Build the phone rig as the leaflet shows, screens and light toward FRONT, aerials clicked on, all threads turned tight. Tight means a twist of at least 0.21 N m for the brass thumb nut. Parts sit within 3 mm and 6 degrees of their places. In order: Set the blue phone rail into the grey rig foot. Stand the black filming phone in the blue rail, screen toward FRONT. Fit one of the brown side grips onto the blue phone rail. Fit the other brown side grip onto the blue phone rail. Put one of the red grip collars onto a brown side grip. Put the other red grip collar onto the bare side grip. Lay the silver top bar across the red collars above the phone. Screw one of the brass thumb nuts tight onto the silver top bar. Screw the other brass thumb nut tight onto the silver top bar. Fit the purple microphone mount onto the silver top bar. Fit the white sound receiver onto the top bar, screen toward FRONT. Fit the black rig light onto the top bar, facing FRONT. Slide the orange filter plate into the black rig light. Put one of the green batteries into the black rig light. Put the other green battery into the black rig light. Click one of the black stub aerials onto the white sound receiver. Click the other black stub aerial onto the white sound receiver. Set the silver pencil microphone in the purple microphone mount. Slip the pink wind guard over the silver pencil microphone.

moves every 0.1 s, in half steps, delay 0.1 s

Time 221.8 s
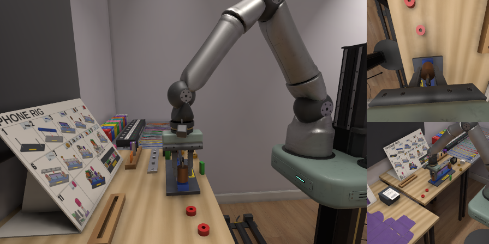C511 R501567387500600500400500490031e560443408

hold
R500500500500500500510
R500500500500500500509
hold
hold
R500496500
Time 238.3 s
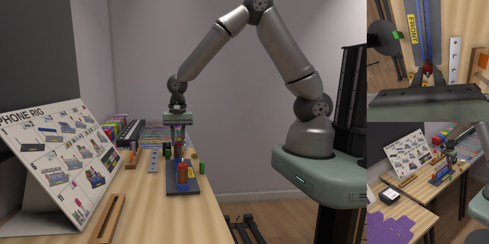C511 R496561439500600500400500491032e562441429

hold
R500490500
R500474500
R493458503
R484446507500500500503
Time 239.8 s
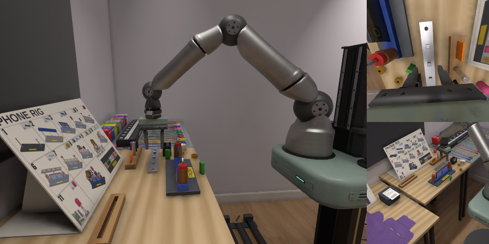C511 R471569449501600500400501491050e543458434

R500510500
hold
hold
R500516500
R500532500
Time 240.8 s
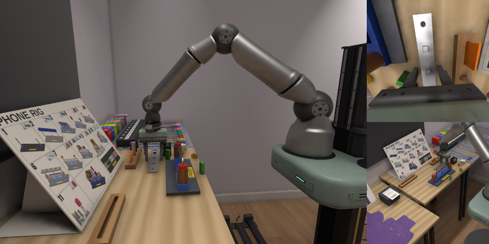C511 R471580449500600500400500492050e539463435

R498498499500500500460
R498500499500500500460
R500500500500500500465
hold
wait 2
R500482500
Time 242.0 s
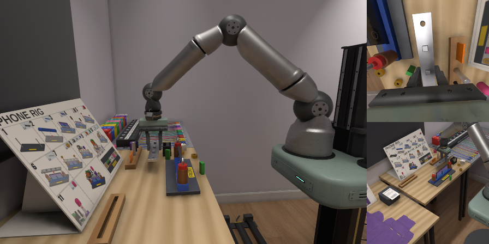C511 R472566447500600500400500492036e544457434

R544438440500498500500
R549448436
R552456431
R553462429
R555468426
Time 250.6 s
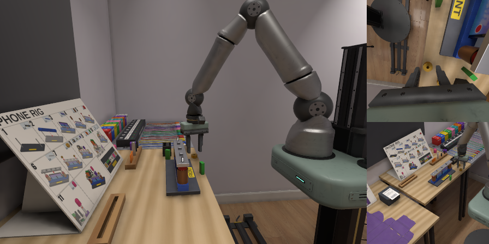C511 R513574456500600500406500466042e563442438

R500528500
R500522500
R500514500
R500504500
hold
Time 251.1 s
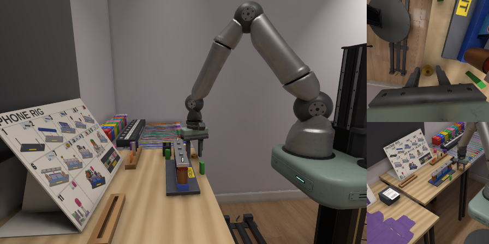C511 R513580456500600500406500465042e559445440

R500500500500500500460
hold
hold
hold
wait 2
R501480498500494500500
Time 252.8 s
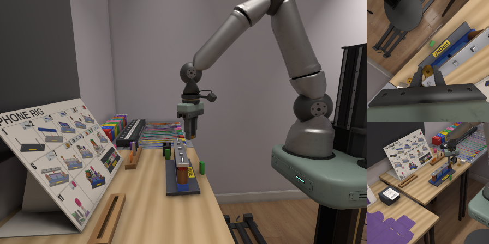C511 R508550427500600500448500415027e577433429

R481480401500458500500
R481486401498456499500
R481492401498454499500
R481500401500450500500
R483506410499446502500e469514474
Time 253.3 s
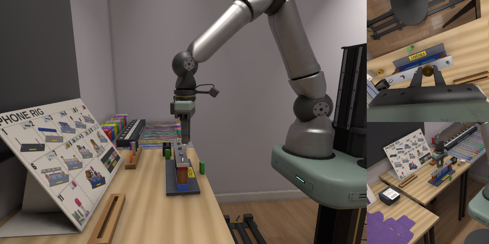C511 R503546400501600500488500401027e574435423

R487512433499448502500
R494514461500456500500
R496512483498472499500
R498506496498488499500
R500500500499496502500
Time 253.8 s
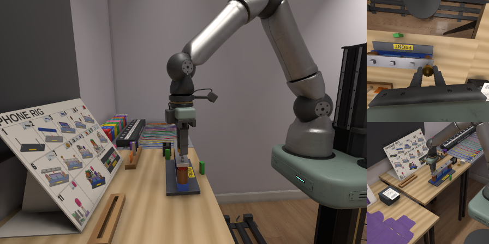C511 R501549387501600500527500404027e567438420

hold
R500500500500500500500
hold
hold
R501508503
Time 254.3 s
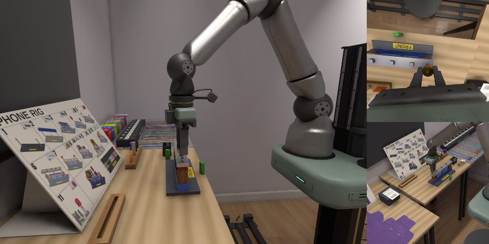C511 R501549387500600500528500404027e567438420

R501516503
R500516500
R501514498
R500514500
R500516500
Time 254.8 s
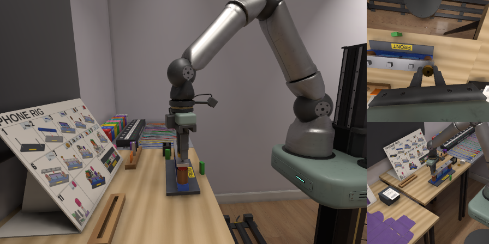C511 R501553387500600500528500404027e565439420

R500510500
hold
hold
R500502500502546501500
R500502500502594501500
R500502500500608500500
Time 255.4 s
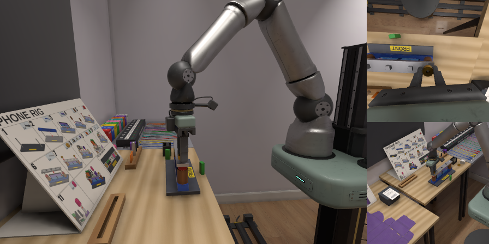C511 R501554387500600500514500401027e565439418

R499502502500610500500
R499502502501610498500
R500502500501610498500
R500502500502610501500
R500502500502610501500
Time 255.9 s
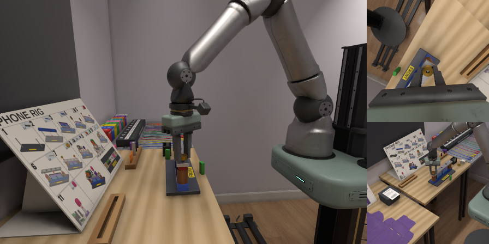C511 R501554387501600500421500438027e567439412

R500502500500608500500
R500502500500608500500e507502469
R500502500500608500500
R500502500500608500500
R500502500500610500500
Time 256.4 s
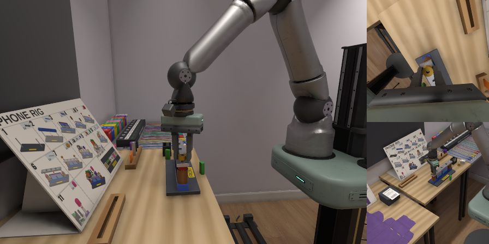C511 R501554387500600500407500537027e569439405

R500502500500610500500
R500502500500608500500
R500502500500608500500
R500502500500608500500
R500502500500608500500
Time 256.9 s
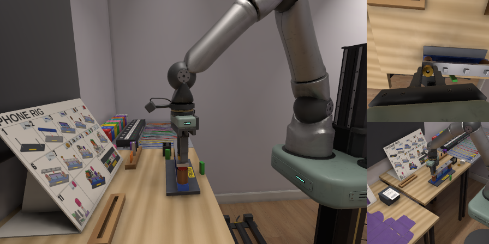C511 R501554387500600500486500599027e571439399

R500502500500610500500e508508465
R499502502500610500500
R500502500500608500500
R500502500501608498500
R500502500501608498500
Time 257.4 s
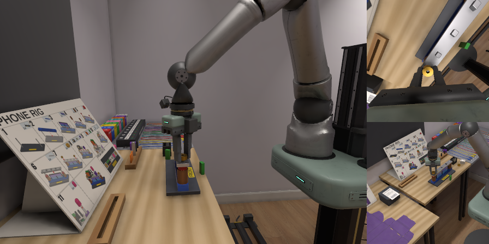C511 R501554387500600500579500562027e573441390

R499500502502608501500
R499500502502608501500
R499500502500608500500e508518458
R500500500500610500500
R500500500502610501500
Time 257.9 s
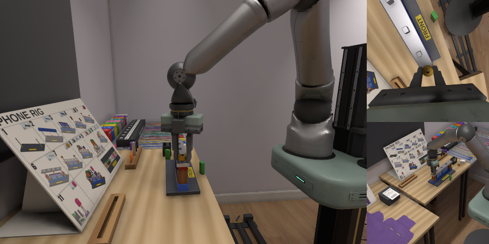C511 R501554387500600500593500463027e576445381

R499500502503608499500
R499500502503602499500
R499500502502580501500
R500500500502554501500
R500500500502528501500
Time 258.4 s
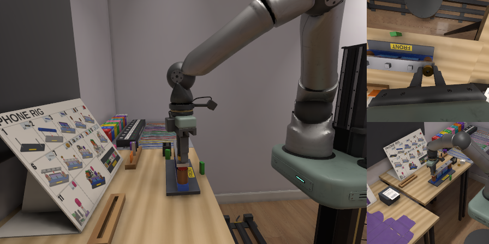C511 R501554387501600500523500403027e577450370

R499500502500510500510
R499500502500502500509
hold
hold
R500500500500492500500
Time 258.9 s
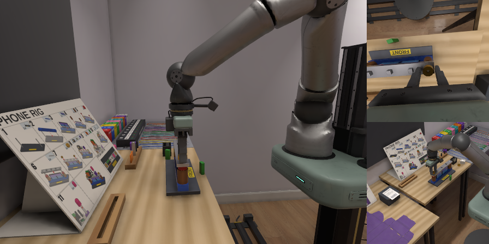C511 R501554387501600500510500400036e578451369

R500500500500452500500
R500500500500412500500
R500500500500396500500
R500500500500392500500
R500500500498392499500
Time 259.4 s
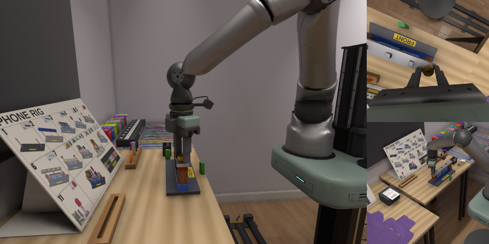C511 R501554387500600501561500421036e576447375

R500500500498392499500
R500500500500392500500e494486532
R503500499500392500500
R500500500500392500500
R499498502498392499500
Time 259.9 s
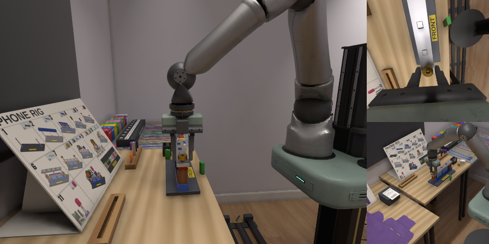C511 R501554387500600501599500514036e574443386

R500500500498392499500
R500500500500392500500
R500500500500392500500
R500500500500392500500
R500500500500392500500e495496520
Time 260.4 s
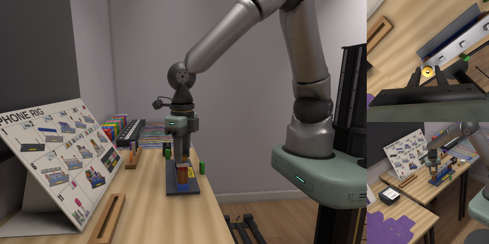C511 R501554387500600500538500593036e572440395

R500500500501392498500
R500500500501392498500
R500500500498392499500
R501500498498392499500
R500500500500392500500
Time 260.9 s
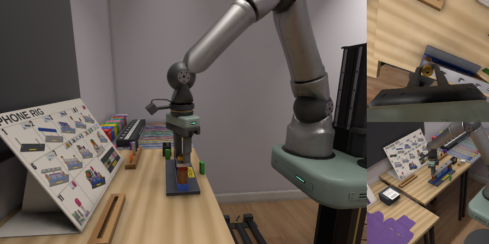C511 R501554387500600500439500579036e570439402

R500500500500392500500
R500500500500392500500
R500500500500392500500
R500500500498392499500
R500500500498392499500e494502517
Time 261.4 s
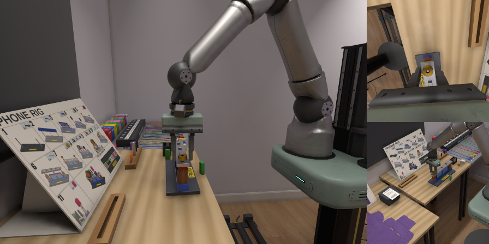C511 R501554387500600501401500486036e568439409

R499500502500392500500
R500500500500392500500
R500500500500392500500
R500500500500392500500
R500500500500396500500
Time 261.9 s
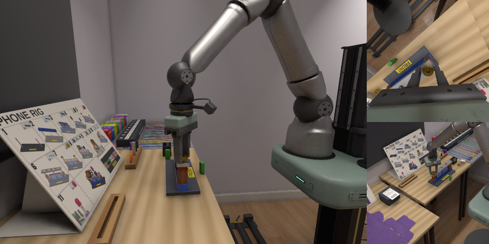C511 R501554387500600500462500407036e566439415

R500500500500418500500
R500500500500446500500
R500500500498472499500
hold
R501500498500500500500
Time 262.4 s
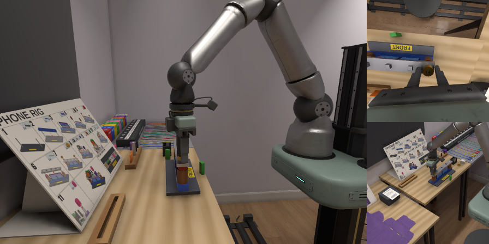C511 R501554387500600500527500404036e564440420

hold
R500500500500500500464
hold
hold
hold
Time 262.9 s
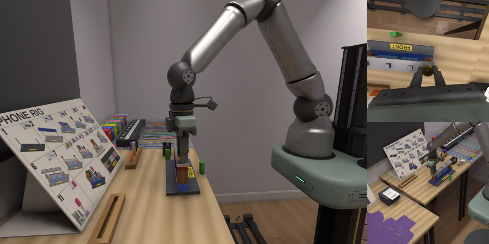C511 R501554387500600500528500404027e564440420

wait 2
R500500500500548500500
R500500500500594500500
R500500500500606500500
R500500500500608500500
R500500500500610500500
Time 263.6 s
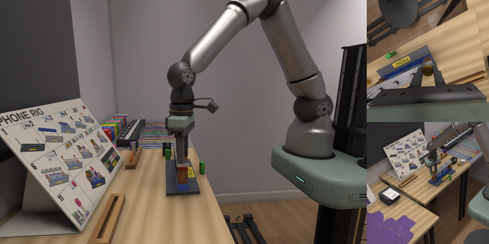C511 R501554387500600500462500407027e565439416

R500500500502608501500
R500500500502608501500e508498468
R500500500500608500500
R500500500500608500500
R500500500500608500500
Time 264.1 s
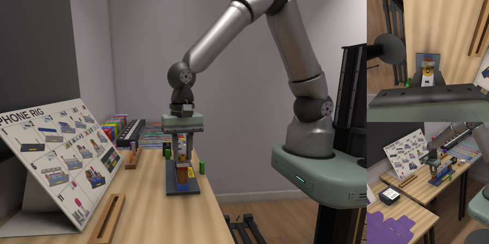C511 R501554387500600500401500486027e568439409

R500500500500608500500
R500502500500608500500
R500502500500608500500
R500502500500608500500
R500502500500610500500
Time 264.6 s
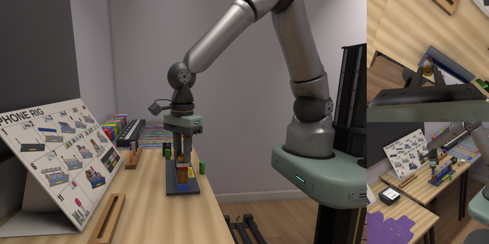C511 R501554387500600500438500579027e570439403

R500502500500608500500e508506468
R499502502502608501500
R499502502503608499500
R499502502500608500500
R499502502500608500500
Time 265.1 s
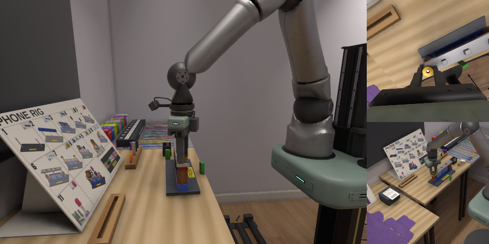C511 R501554387500600500537500593027e572440395

R499502502503608499500
R499502502502610501500
R499502502500610500500
R499502502500608500500e508514460
R499502502502608501500
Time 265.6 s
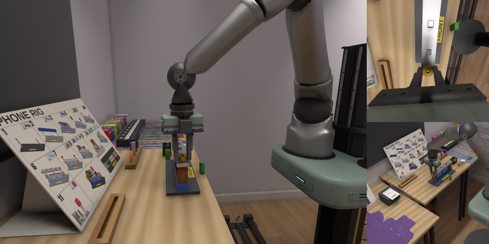C511 R501554387500600500599500514027e574442387

R499502502503608499500
R499502502501608498500
R499502502502608501500
R499502502502608501500
R499502502502604501500
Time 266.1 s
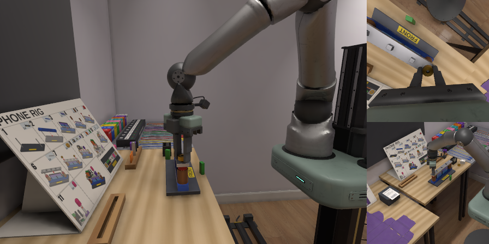C511 R501554387500600500562500421027e576447376

R499502502502582501500
R499502502502556501500
R500502500502528501500
R500502500500508500510
R500502500501500498509
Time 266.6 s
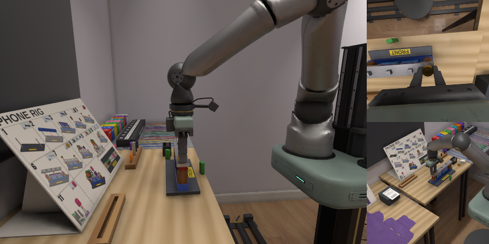C511 R501555387500600500510500400027e578451369

hold
R500500500
R501500503500492500500
R500500500500454500500
R500500500500412500500e496480528
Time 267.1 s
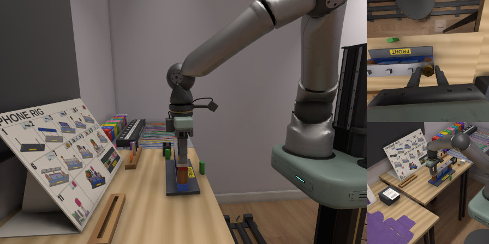C511 R501555387501600500518500402036e577451369

R500498500500394500500
R500500500500392500500
R500500500498392499500
R500500500498392499500
R500500500500392500500
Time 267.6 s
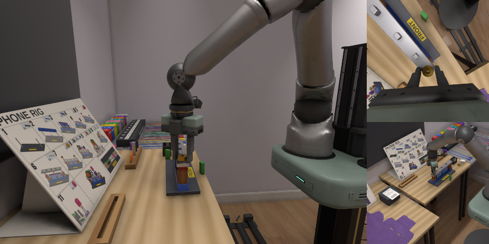C511 R501555387501600500593500463036e575445379

R500500500500392500500
R500500500498392499500
R500498500498392499500e494492529
R500500500500392500500
R500500500500392500500
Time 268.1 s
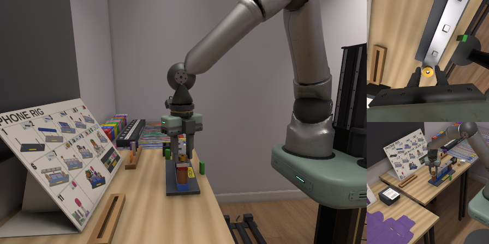C511 R501555387500600500579500562036e573442389

R500500500498392499500
R500500500498392499500
R500500500500392500500
R500500500500392500500
R500500500500394500500
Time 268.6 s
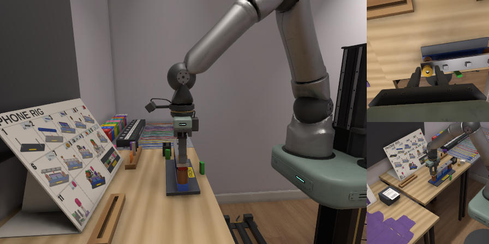C511 R501555387500600500486500599036e571440398

R500500500500392500500
R500500500500392500500
R500500500500392500500
R500500500500392500500e494500517
R500500500501392498500
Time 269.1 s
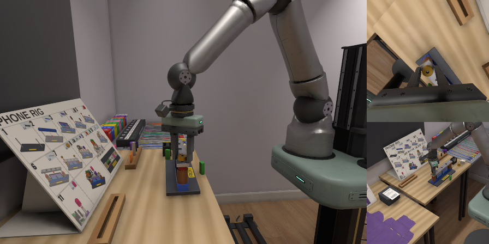C511 R501555387500600500407500538036e569439405

R500500500501392498500
R500500500498392499500
R500500500498392499500
R500500500500392500500
R500500500500392500500
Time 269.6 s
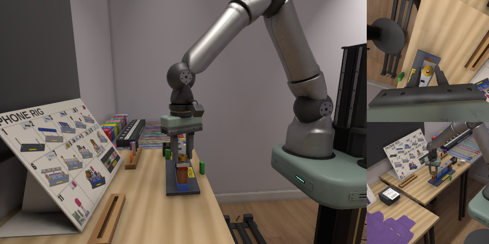C511 R501555387501600500421501439036e567439411

R500500500500392500500
R500500500498392499500
R500500500498396499500e495502520
R500500500500418500500
R501500498500446500500
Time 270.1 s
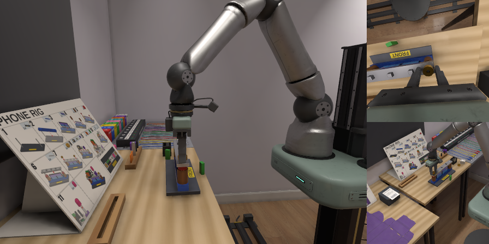C511 R501555387500600500510500400036e564440418

R500500500500474500500
R499500502500492500500
hold
hold
R501500498500500500464
hold
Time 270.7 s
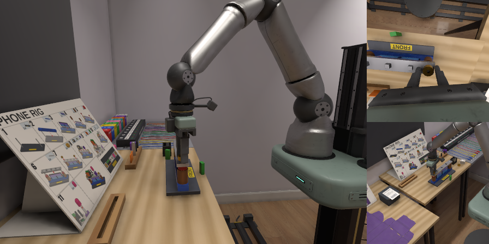C511 R501555387500600501527500404036e564440419

R500500500
hold
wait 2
R500500500500546500500
R500500500500594500500
R500500500500608500500
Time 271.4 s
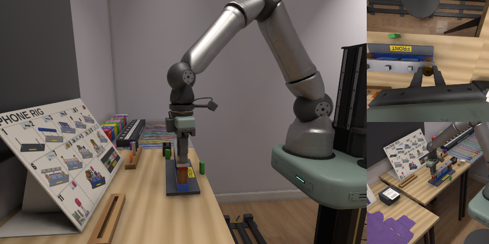C511 R501555387500600500514500401026e564440418

R500500500500608500500
R500500500500608500500
R500500500502608501500
R500500500502608501500
R500502500500608500500
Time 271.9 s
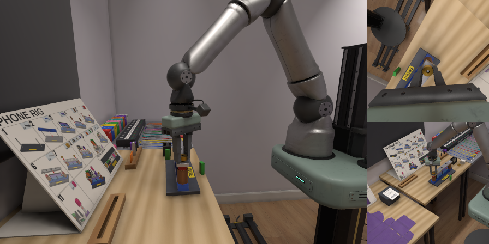C511 R501555387501600500421501439026e566439412

R500502500500608500500e509500470
R500502500502608501500
R500502500502610501500
R500502500500610500500
R500502500500608500500
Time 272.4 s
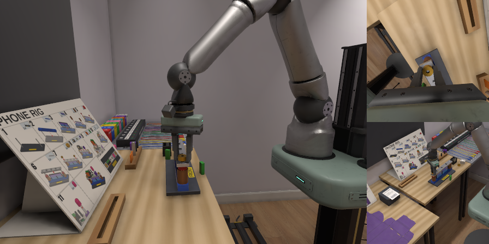C511 R501555387500600500407500538026e569439405

R500502500502608501500
R500502500502608501500
R500502500502608501500
R499502502502608501500
R499502502500608500500e507506466
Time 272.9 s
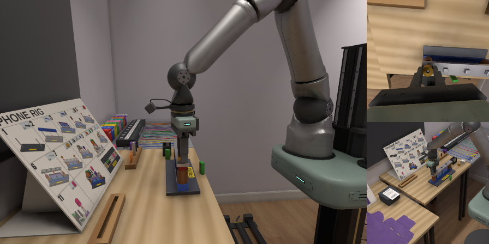C511 R501555387500600500486500599026e571440399

R499502502500608500500
R499502502502608501500
R499502502503608499500
R499502502503608499500
R499502502502608501500
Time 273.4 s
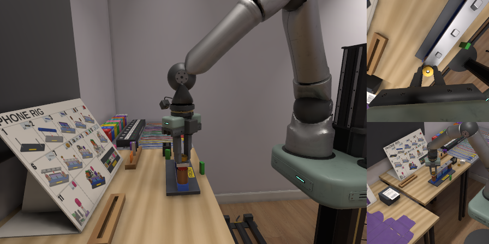C511 R501555387500600500579500562026e573441390

R499502502502608501500
R499502502500610500500
R499502502500610500500e508518458
R501502503503608499500
R501502503503608499500
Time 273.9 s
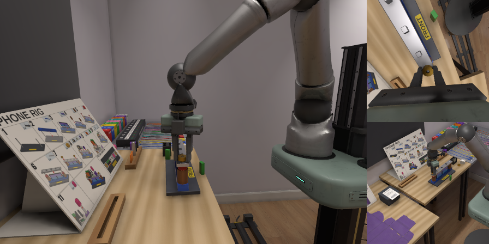C511 R501555387500600500593500462026e575445380

R501502503502608501500
R501502503502604501500
R501502503500582500500
R502502501501554498500
R502502501501528498500
